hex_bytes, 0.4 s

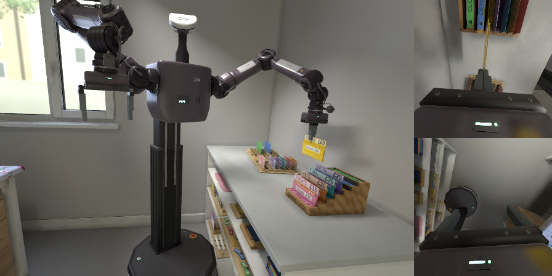R -285 64 594, 0 100 0, -81 0 -59, 110. L 519 165 974, 0 100 1, -99 0 -13, 0. Base. Camera 1198, 1 19 98, 100 -4 0

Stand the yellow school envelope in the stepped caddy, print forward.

7DE7E77EF7FB8098000007DC7FA7FE7FF809800FFF8EC782803
